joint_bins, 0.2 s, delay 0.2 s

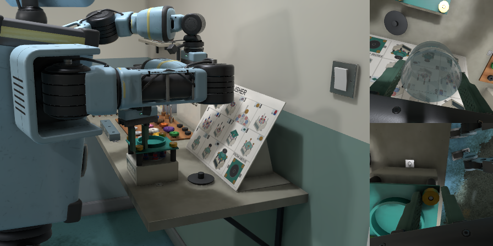R joints 98 14 -95 116 -93 86 -169, 309 0 128, 0 0 -100, -100 -1 0, 32. L joints 118 7 -103 60 111 -90 36, 548 45 278, 0 0 -100, 25 97 0, 81. Torso joints 510. Base. Camera -271 -1024 529, 57 78 -27, 81 -59 1

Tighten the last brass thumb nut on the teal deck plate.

126 129 130 128 127 130 214 41 128 128 128 128 128 128 128 180 128 128 128 128
